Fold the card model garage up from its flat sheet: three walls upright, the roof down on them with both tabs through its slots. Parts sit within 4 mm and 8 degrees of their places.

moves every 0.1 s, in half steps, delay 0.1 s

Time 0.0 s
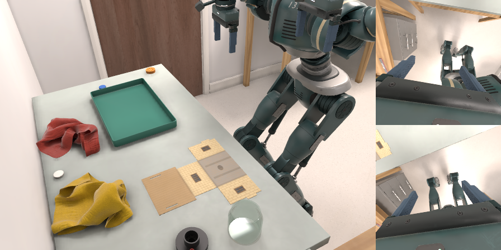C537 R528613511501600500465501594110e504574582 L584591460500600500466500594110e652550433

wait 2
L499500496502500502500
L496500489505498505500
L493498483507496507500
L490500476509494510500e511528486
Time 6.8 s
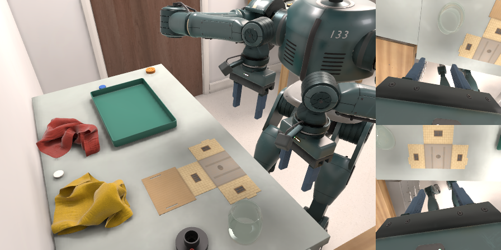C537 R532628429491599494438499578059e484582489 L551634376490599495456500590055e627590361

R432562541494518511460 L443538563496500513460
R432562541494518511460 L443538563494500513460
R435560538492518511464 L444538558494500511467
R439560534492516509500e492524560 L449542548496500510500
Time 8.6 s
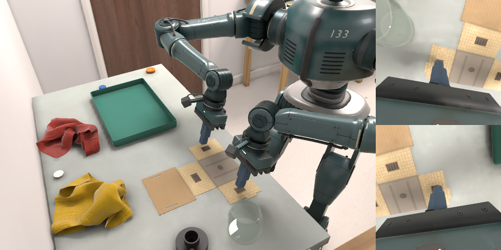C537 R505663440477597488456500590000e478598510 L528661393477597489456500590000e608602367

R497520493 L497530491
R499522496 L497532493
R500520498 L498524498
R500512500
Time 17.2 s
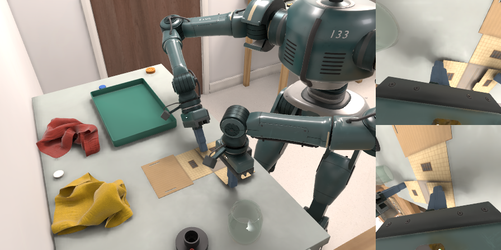C537 R506666433526581448463558573000e481604535 L524663397499600500455500589000e595604375

L494476509517500507500
L492478511521500510500
L491482515521500510500
L491484519517500509500
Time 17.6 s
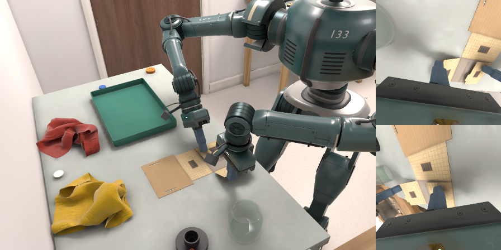C537 R506666433526582448463558573000e481604535 L522658399493599514456484588000e598604373

L488488522515500507500
L485492528513500506500
L483498532510500504500
L482502537
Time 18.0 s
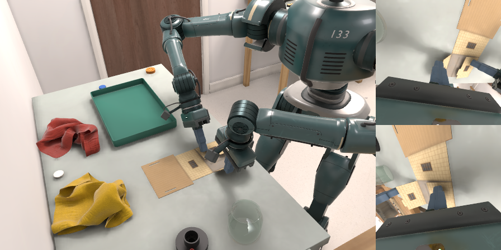C537 R506666433526582448463558573000e481604535 L520655404488597523457474586000e598606373

L482496534510500504500
L482492535517500509500
L480500535520500512500
R500510500 L479510539522500512500
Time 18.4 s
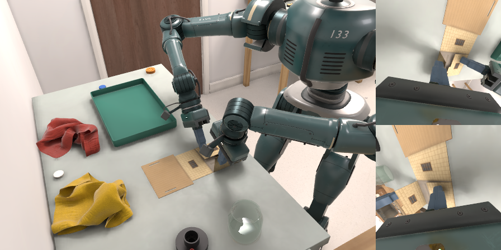C537 R506666433526581448463558573000e481604535 L517654411485594531458466584000e597607374

R500504500 L480520537523500510500
R500496502 L482526534523500510500
R497484506506500501500 L488522522519500509500
R494472509508500503500 L496516513513498506500
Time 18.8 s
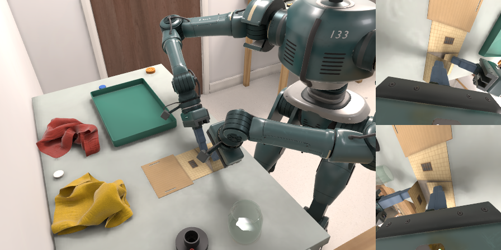C537 R506665434526582449463557573000e481604535 L512658418478586546462449577000e597614376

R492468513509500506500 L496516510509498506500
R491472517511500506500 L496520510508500503500
R494484511 L497522508
L497518506
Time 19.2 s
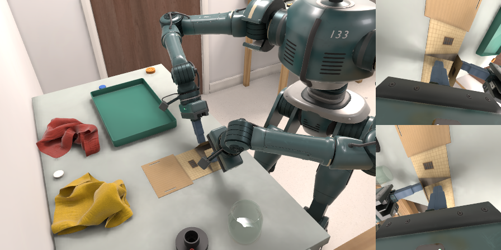C537 R504659437523586455461550577000e481601536 L511662421474582551463443573000e598620377

L497518504500500500500
R500500500 L500518502
L500512500
hold
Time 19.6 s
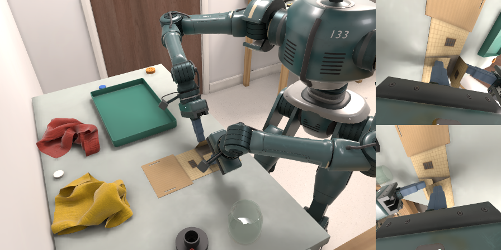C537 R504658437523586455461550577000e481601536 L511665421474582552463442573000e598621378

hold
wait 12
R498502502 L500500502
R497502504 L498490502498502500500
R497500504500502500500 L498482498498502500500
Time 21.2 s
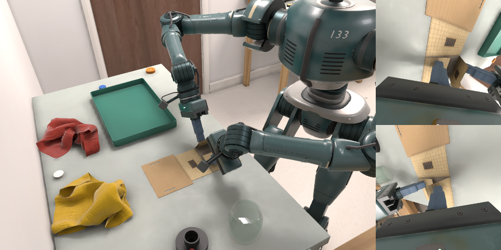C537 R504659437523586455461550577000e481601536 L511664421475582551464443573000e598621378

R500498502502502500500e499490496 L501474492494500497500
R497496504506500503500 L507470483487500494500
R495492507511500506500 L512466478479500490500
R491486515519500509500 L513468472472500487500
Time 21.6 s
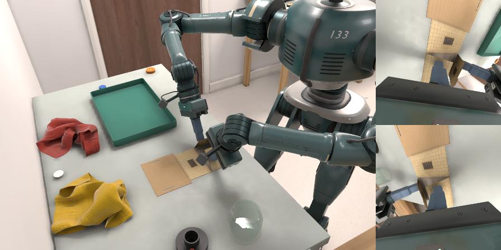C537 R504658438521588458461547579000e481600536 L512659419477586546462449577000e597617377

R490482521526500513500 L515474468468500485500
R488484524530500515500 L516484466466500482500
R488490524528500515500 L515492470468500485500
R491496517517500509500 L509496483479502490500
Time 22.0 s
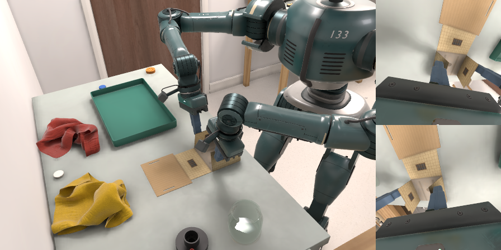C537 R501655443511597477457525587000e480596530 L516654411489597522457476587000e593605377

L503498494
hold
hold
hold
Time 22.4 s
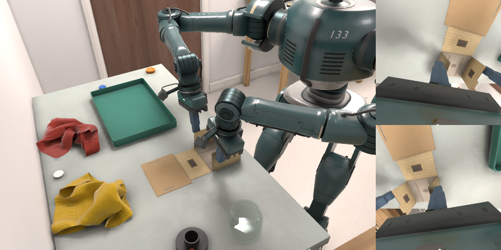C537 R501655444510597480457523587000e479595529 L516653411491598519457479588000e592603377

hold
hold
L500502502
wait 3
R490498496500508500500 L502488500495500503500
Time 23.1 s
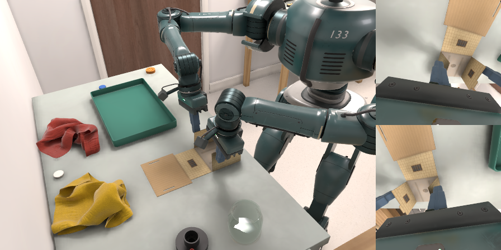C537 R501655444510597480457523587000e479595529 L516654411491598519457479588000e592604377

R481494495500516500500 L504476503491500507500
R469486491500526500500 L509458506484500513500
R460484487500534500500 L514448511479498519510
R456484483498538500500 L520454526476498524507
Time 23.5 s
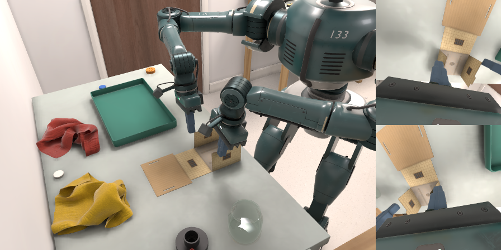C537 R496653442507597479470523593000e479595529 L517647412484598510458484590000e593600376

R457488479498540502500 L521472542475498528509
R460494471500538502500 L524488553477498531500
R464500463500538502500 L523498559479496531508
R465504458498538502500e496492463 L524502561479496529500
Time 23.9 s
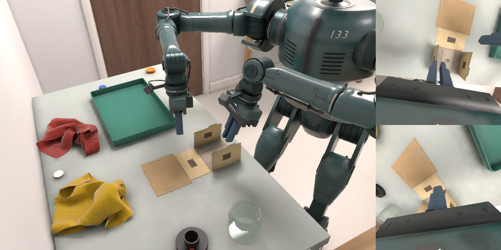C537 R487651437500597477497523597000e479594526 L522642421464593491459492591013e596594374

R464504460498538502500 L524502563479496529505
R464502460498538500500 L523502559479496529500
R466502460500538500500 L519504554481496527513
R466504458500538502500 L512510538486498522500
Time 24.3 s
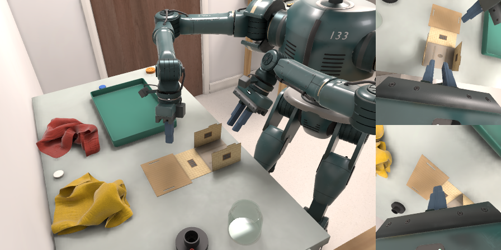C537 R479652427493597478528524593000e478594515 L528643435443578474457499590029e587592381

R465504458498538502500 L503516521491498515518
R465504458498538502500 L493520505494498509500
R464504460498538502500 L488522498495500505514
R464504460500538502500 L483526493497500504500
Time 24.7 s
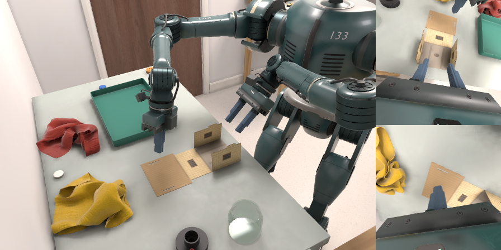C537 R472652419487597479550525583000e479594507 L527647438438572470456500590051e584593384

R466506460500538502500 L479530490
R469514464498538502500 L474532487500500502500
R473522469498538502500 L472532485
R474530473498538500500 L475526490
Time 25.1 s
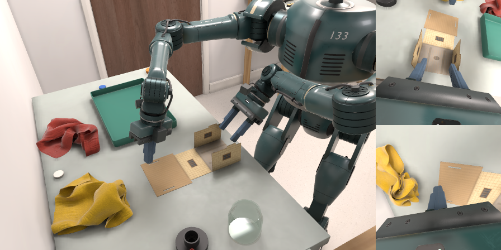C537 R464656410480597484574525562000e481595494 L521654435436571469457500590056e583597385

R475534478498538502500 L483518493
R481532483500532502500 L492508497
R488522488500522502500
R493512493
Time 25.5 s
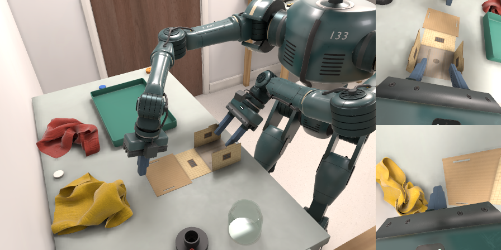C537 R460662406477597489586526543000e484599486 L519656434436571469457500590056e583599385

R498504498500504500500 L500500500
R500500500
hold
hold
hold
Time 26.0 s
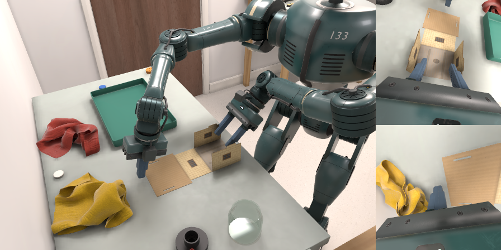C537 R460662405477597489587526542000e484599485 L519656434436571469457500590056e583599385

L503500496498500500500
L503500494496498499529
hold
L500500498
hold
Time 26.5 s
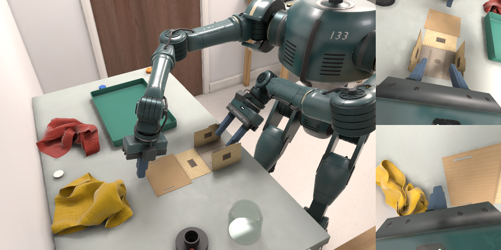C537 R460662405477597489587526542000e484599486 L520656433437570468456502590056e583598385

hold
hold
hold
hold
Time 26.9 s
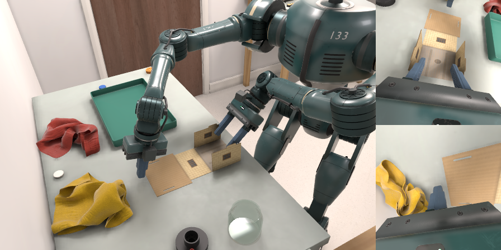C537 R460662405477597489587526542000e484599486 L520656433437570467456502590068e583598385

hold
hold
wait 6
L500500502
L500500502500500498504
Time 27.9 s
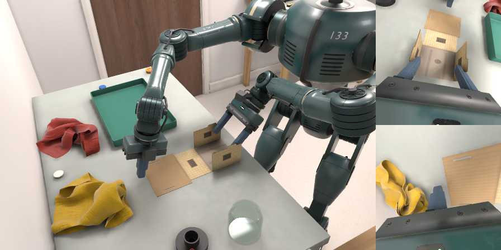C537 R460662405477597489587526542000e484599486 L520656433437570467456502590085e583598385

hold
hold
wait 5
R505504497500498500500 L500500500500500500486
R509506493 L500502500
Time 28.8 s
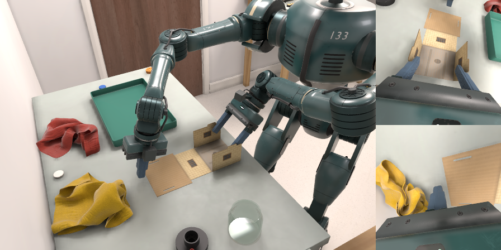C537 R460662405477597489587526542000e484599486 L519656433437571468456502590089e583598385

R509512495 L504510501
R504514499 L508518503502500502500
R502518500 L509530506
R500518500 L513538506502500500500
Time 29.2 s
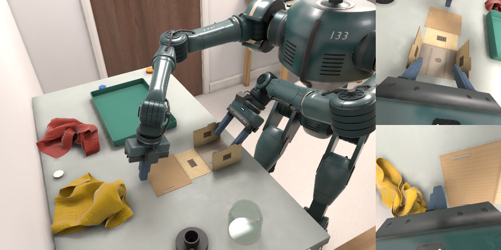C537 R462665405477597489587526543000e485600485 L520659434437570468456501590075e583600386

R500518502 L512536504502500500500
R500514502 L506530503
R500508500 L502524500
L500516500
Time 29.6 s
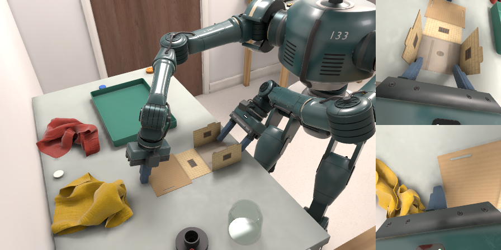C537 R462668405477597489587526543000e485602485 L522666434436570468456500590075e583604386

hold
L502516500
R500508500
hold
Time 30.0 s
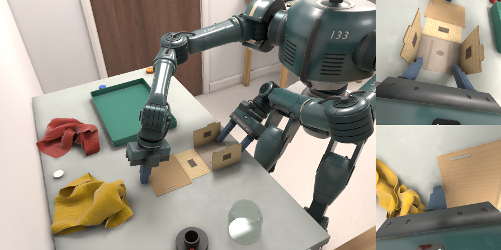C537 R462668405476597489587526542000e485602485 L522666434436569467456501590075e582604387

hold
R502506500
R502502500
R508502503
R511502506
hold
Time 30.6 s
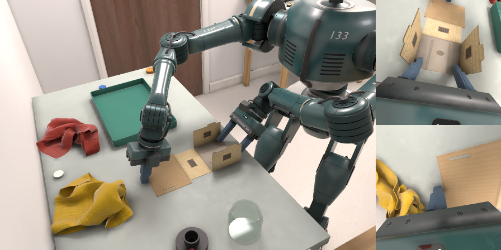C537 R462668405476597489587526543000e485601485 L522666434436569467456501590075e582604387

hold
hold
R504496501
R504486501
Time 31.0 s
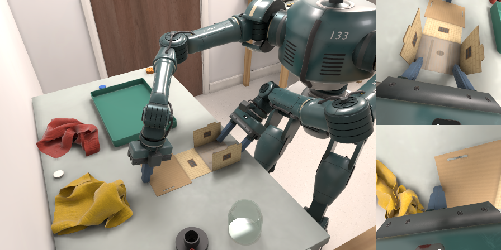C537 R463668405476596489587526542000e484601486 L522666434436569467456501590075e582604387

R506476501
R508470501500498498500
R510466502501498494500
R513464504504500490500
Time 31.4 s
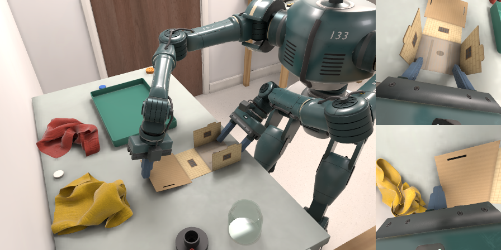C537 R463662406476596489586526543000e484599487 L522666434436569467456501590075e582604387

R517466505506500487500
R521466508509498483500
R525464508510498479500
R531464511510500477500
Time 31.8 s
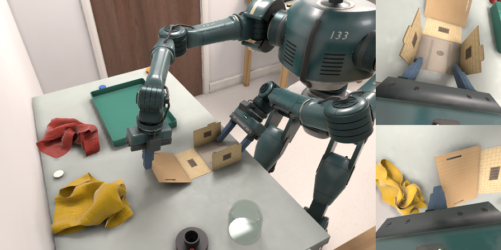C537 R466654407485599493588516544000e484596486 L522666434436569467456501590075e582604387

R536466514510500477500
R538470514512500476500
R542478517513498474500
R544484517512498476500
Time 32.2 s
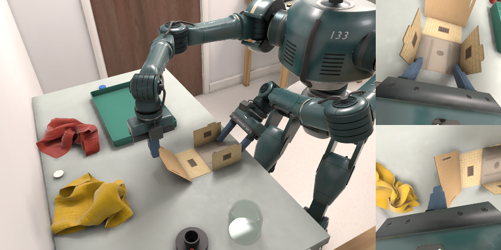C537 R475646411504600502589496545000e485593484 L522666434436569467456501590075e582604387

R541494519509500483500
R543508521506502491500
R543520521503500492500
R543520519504500490540e493506517
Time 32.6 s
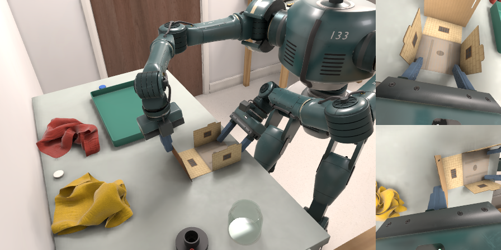C537 R484647416513599507589486544000e483594487 L522666434436569467456501590075e582604387

R534508516504500490540
R524496512506500491540
R519494509506500489540
R515498507506500487540
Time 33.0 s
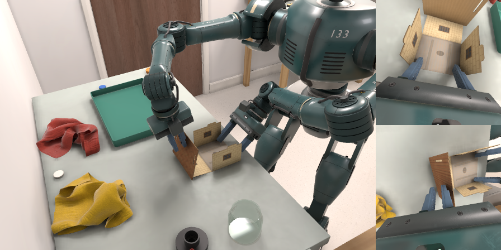C537 R490647419520598510587478543024e483594489 L522666434436569467456501590075e582604387

R513504506507500485540
R512508504507500483540
R508512503507500483540
R506516503509500483536
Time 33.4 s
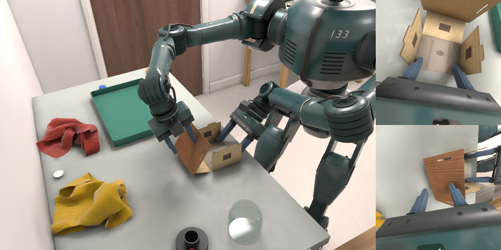C537 R492648420530594514585467542056e483596488 L522666434436569467456501590075e582604387

R504520501509500483500
R502520500509500485500
R500514500504500490500
hold
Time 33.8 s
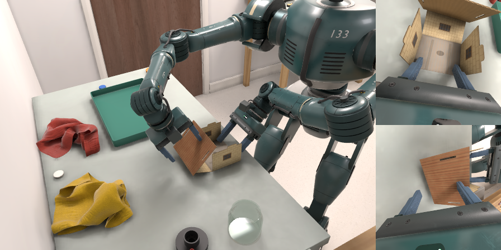C537 R493652420540590520580455540087e485599484 L522666434436569467456501590075e582604387

hold
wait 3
R498502500
R496502499
hold
